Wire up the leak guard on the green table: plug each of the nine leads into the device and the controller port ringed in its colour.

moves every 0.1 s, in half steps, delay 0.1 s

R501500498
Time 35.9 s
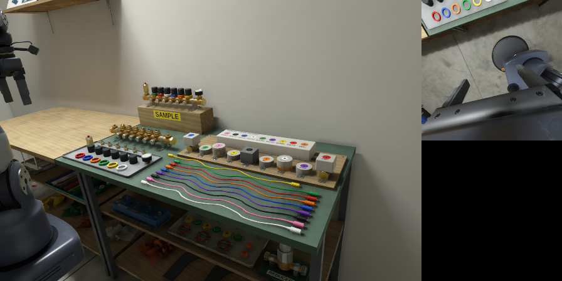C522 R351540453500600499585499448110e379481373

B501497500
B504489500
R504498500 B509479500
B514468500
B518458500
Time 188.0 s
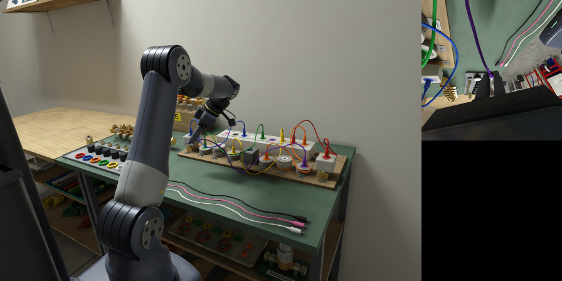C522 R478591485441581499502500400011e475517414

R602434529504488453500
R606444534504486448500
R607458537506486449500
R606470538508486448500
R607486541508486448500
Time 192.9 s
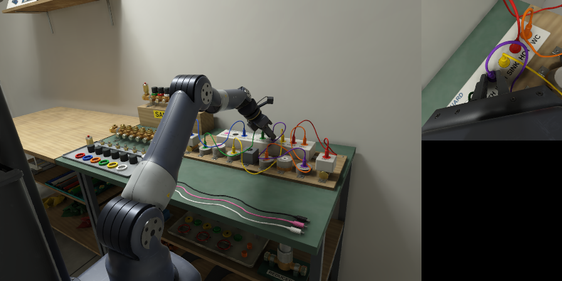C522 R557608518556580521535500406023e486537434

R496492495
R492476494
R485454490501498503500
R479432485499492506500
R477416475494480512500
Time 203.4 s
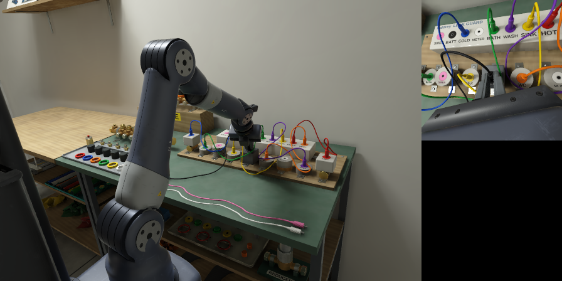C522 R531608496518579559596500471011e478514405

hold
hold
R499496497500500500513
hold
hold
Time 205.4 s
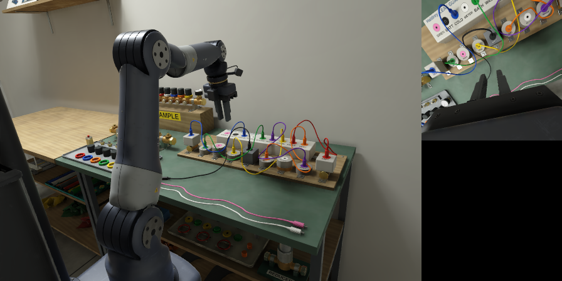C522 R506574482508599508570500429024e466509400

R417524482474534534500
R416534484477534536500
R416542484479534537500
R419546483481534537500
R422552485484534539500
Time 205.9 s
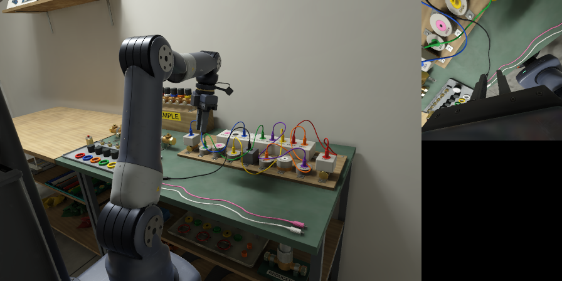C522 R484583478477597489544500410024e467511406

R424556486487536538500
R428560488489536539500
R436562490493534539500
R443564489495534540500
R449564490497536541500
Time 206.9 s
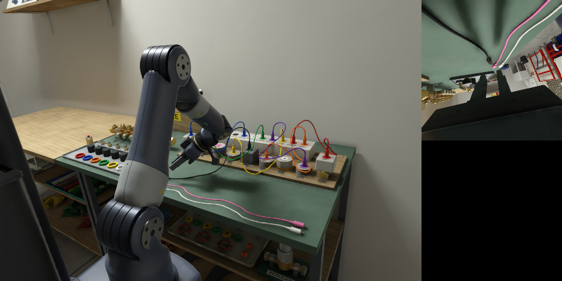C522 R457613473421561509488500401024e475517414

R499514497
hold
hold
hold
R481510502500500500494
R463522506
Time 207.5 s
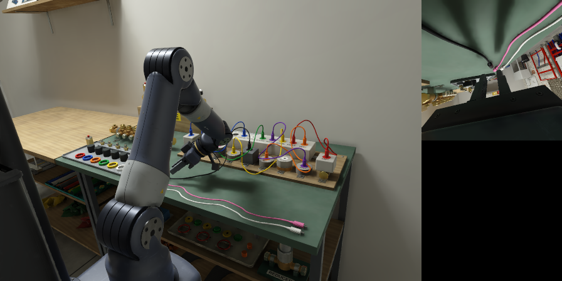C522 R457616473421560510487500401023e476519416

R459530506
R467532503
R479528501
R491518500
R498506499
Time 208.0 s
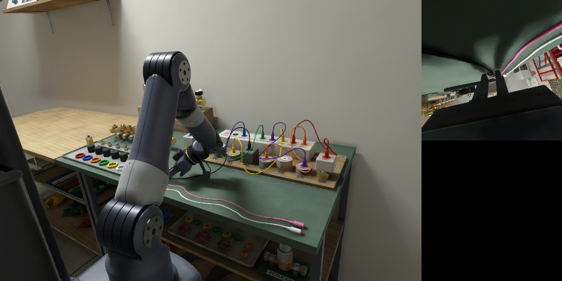C522 R448624474421560510487500401018e474521421

hold
hold
R501500498500500500482
hold
hold
hold
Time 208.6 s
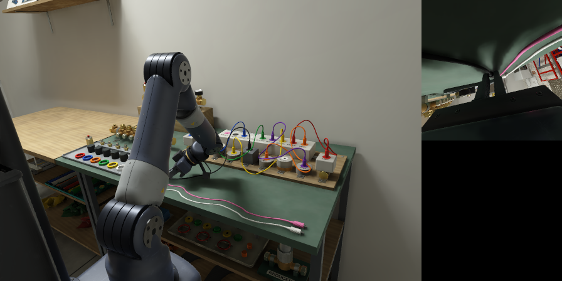C522 R448624474420560510487500401012e474522421

R500490500
R504470502501500498500
R508444506499498493500
R518422514497496483500
R530408524498492470500
R544404536497490458500
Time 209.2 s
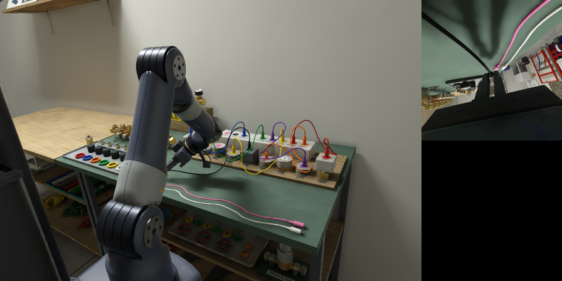C522 R450614476424565509489500401012e471517415

R552410544496490451500
R555420551496490446500
R556430553499488445500
R559440557500488446500
R560448558500488446500
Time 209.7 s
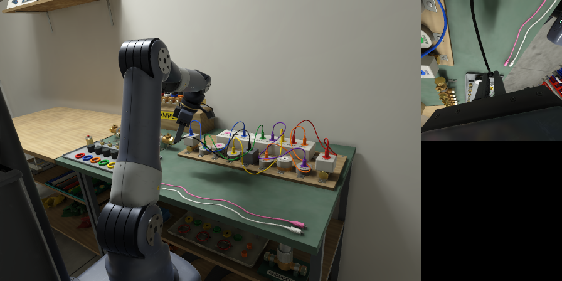C522 R464591489460592500499500400012e464513411

R560452558502488447500
R562458559505488446500
R565464562505490446500
R568472564505490446500
R571480568506488445500
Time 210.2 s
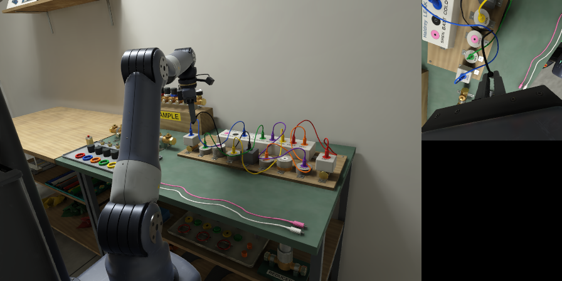C522 R480579506508600501510500400012e461519422

R576490570508486445500
R583504574509488446500
R589522577509490455500
R591542578507492470500
R588564570504494484500
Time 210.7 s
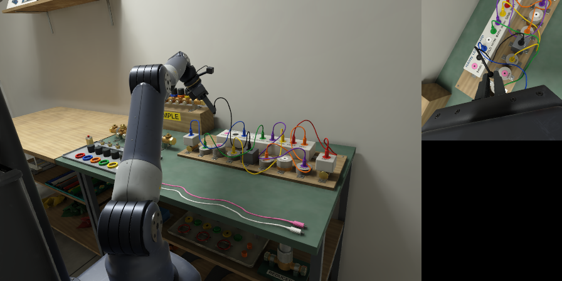C522 R501578526552585511520500402012e460531435

R578582558
R562588541
R541578525
R521558511
R510536503
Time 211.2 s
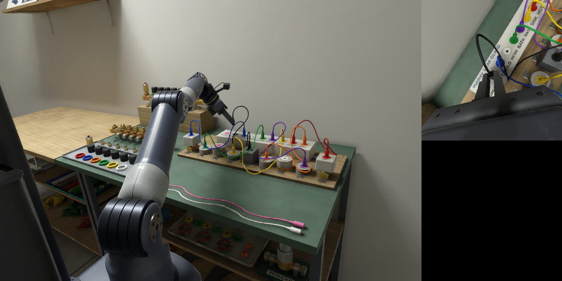C522 R519598540558580513522500403012e468551449

R505518498
R502508496
hold
hold
hold
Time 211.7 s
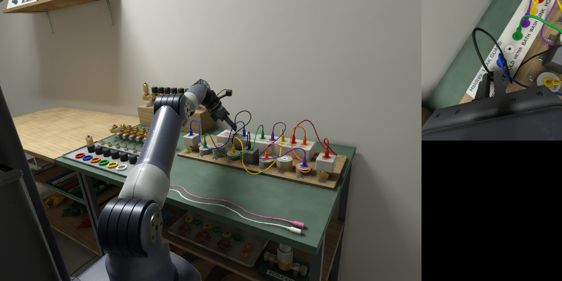C522 R520603541558580514523500403012e469553450

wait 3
R503504499
R504510500
R504512500
R501510498
R500514496
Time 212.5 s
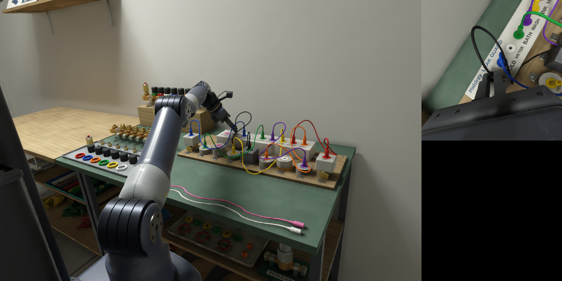C522 R520605542558581513523500403012e469554451

R499518497
R501526498500500500500
R501536498
R501540498
R501544498
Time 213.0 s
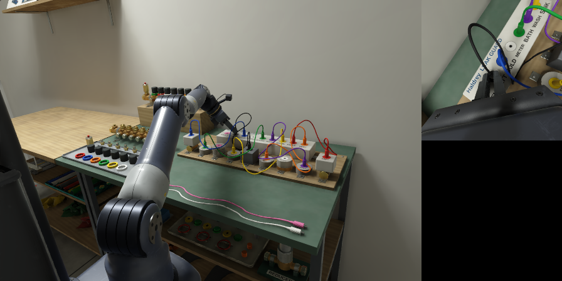C522 R520608541559579514523501403012e468553451

R501540498
R501538498
R501526498
R501514498
R501504498
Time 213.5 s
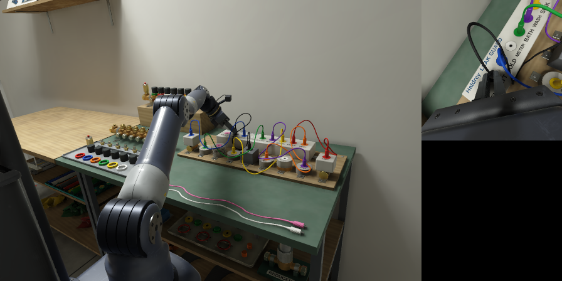C522 R520608541560578515523501403011e468553451

R502498496
R502496496
hold
hold
hold
R501496498500500500512
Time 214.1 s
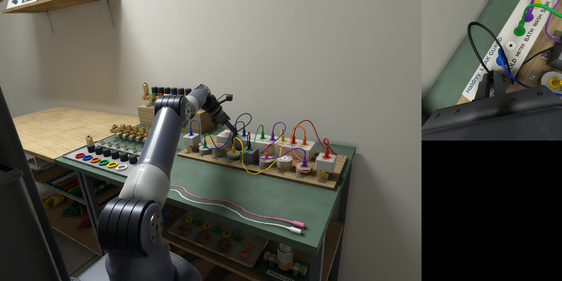C522 R520608541558580514523500403011e469554451

hold
hold
hold
R499496497
R494484495
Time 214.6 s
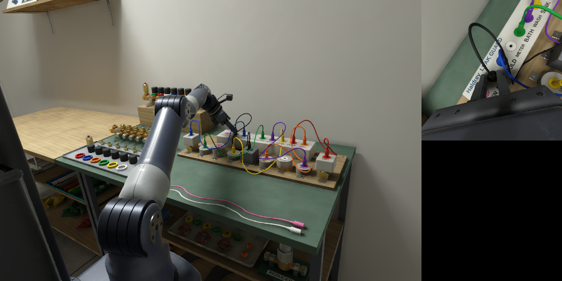C522 R520608542558580513523500403023e469554451

R488466492
R483444489500494504500
R481426484498486508500
R483408467496474516500
R487402451490462524500
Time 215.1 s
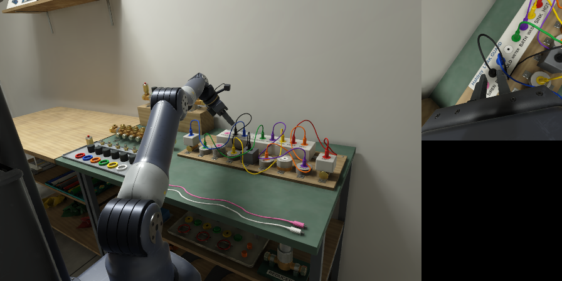C522 R517597540555582516527500404023e468547447

R495410435488456528500
R502426425486454527500
R508442414483456525500
R511456407479456523500
R516466398477454522500
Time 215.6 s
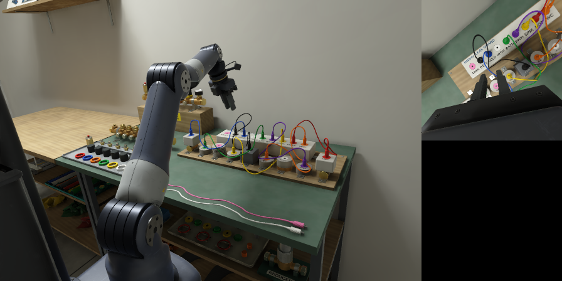C522 R516575520525595521565500424023e473528430

R520474391477454522500
R521486387475456519500
R522494386474456516500
R523502384471456512500
R527508381469456511500
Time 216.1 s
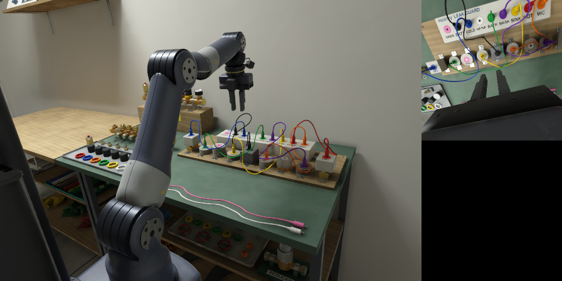C522 R522570491502600505590500457023e478520417

R529514378469454509500
R529520378470456507500
R530526376469456504500
R530530379468456502500
R529536382468454497500
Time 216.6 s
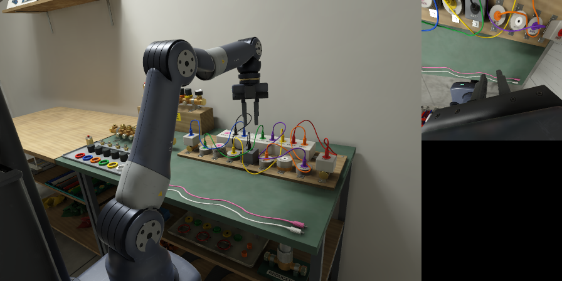C522 R530575459499597477600501498023e479515406

R530540385467454494500
R529544387468456493500
R529548391470456489500
R528552397471454487500
R526556405471454485500
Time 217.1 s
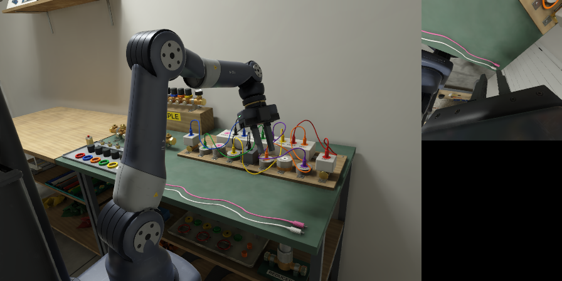C522 R537585432516589456594500535023e474509396

R525560412473454482500
R523564420474454480500
R521566432475456478500
R519568445479456476500
R514560464484462478500
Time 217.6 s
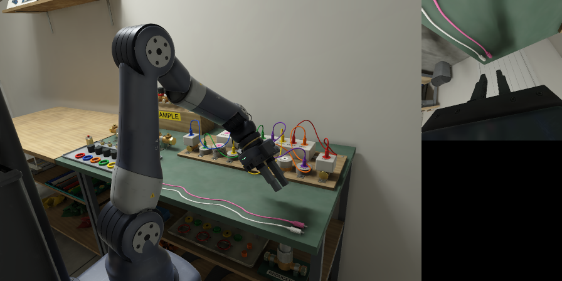C522 R543602409549572450571500570023e470507390

R506552479488470485500
R503542490493482492500
R500534496497492496500
R501522498
R500510500
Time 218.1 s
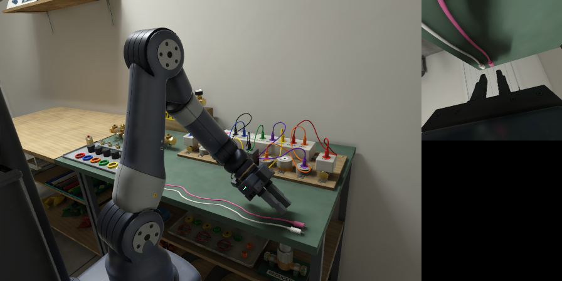C522 R545615404567560457553500585023e474509394

hold
R500500500
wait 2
R516510490500500500495
R531522482
R535532480
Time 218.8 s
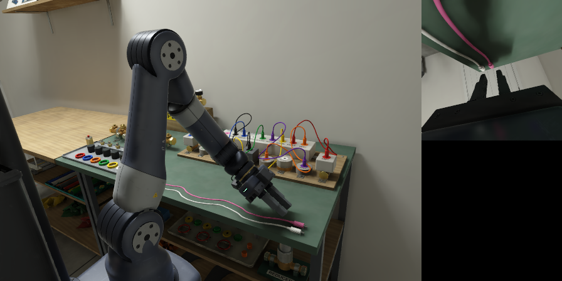C522 R546617403567560457553500585022e476510396

R527534482
R517526489
R507516495
R501508498
hold
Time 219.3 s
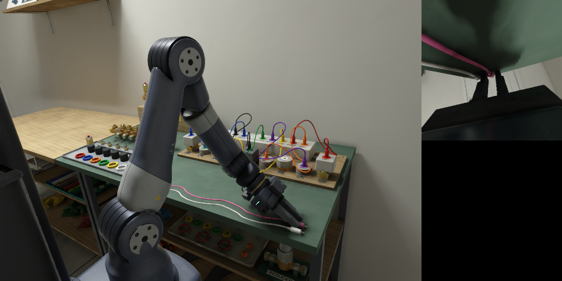C522 R552624400567561457553500585018e484513399

hold
R498502499500500500481
hold
R500502500
hold
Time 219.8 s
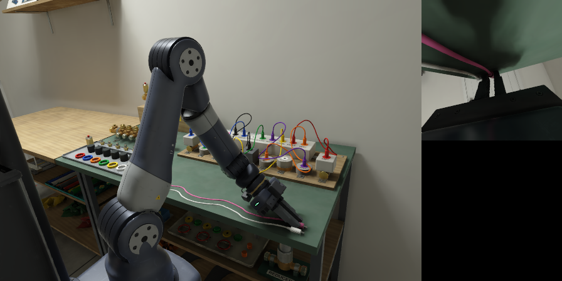C522 R552624399567560457554501584012e484514399

R501490503
R497470505
R491446513504504505500
R483430525507510508500
R474422543511518514500
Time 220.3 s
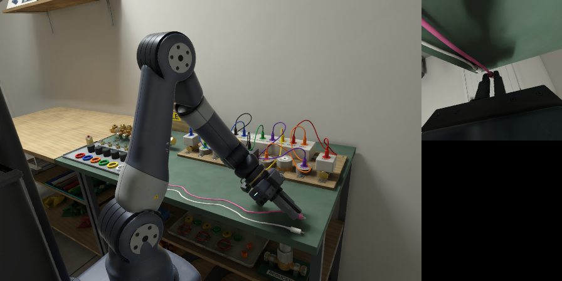C522 R551617402565562457555500583011e479511396

R461420563517526520500
R451424578521530524500
R447430590523532525500
R446438598526534524500
R445444604528536523500
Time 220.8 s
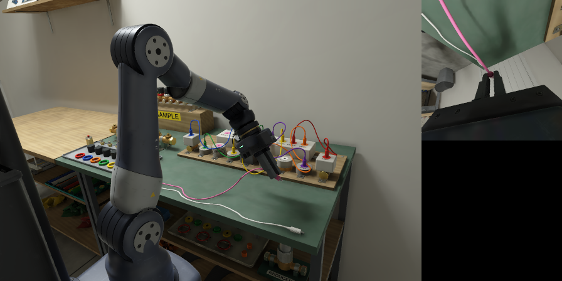C522 R539596421540580456574499567011e469507390

R443450608531538523500
R443458612534538522500
R445464613536540518500
R447470612537540516500
R449476609537540515500
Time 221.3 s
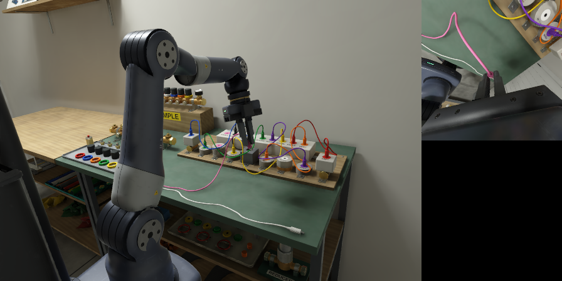C522 R525585448514595471591499541011e471509397

R452482608539540511500
R455486605539540507500
R459492603540540505500
R463500600539540502500
R463506598539540498500
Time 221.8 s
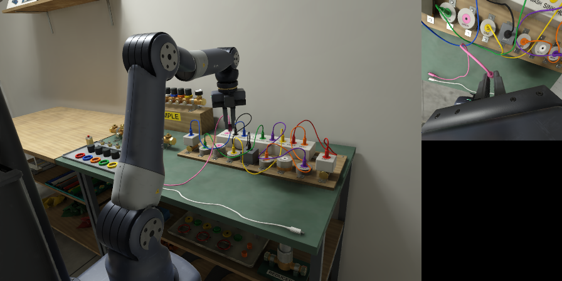C522 R512580477500600504600500505011e470510402

R466512593540540496500
R472518587541540494500
R477528580539540490500
R481538576536540487500
R485546564534538486500
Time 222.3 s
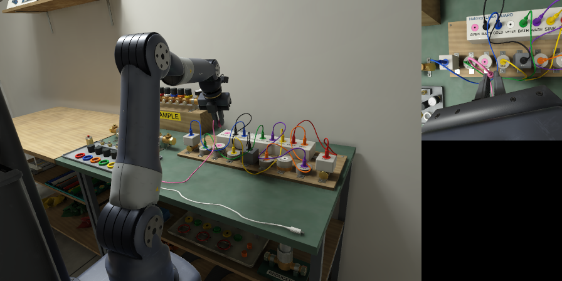C522 R504584501512592537595500470011e466510403

R490556551530532486500
R493560535522522489500
R497566523512512495500
R499556511505504498500
R501536503
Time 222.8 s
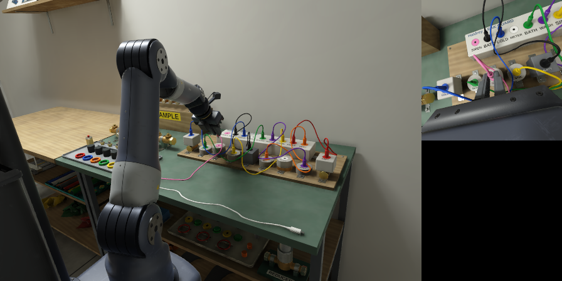C522 R501599514531580551585500447011e463513411

R501518498
R501508498
hold
hold
hold
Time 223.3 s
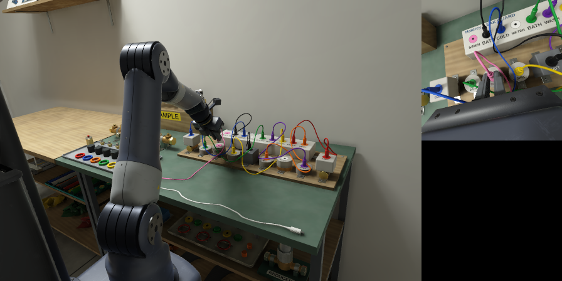C522 R501604515532580551585500447011e464515414

hold
hold
hold
R500504500
R500510500
R500512500
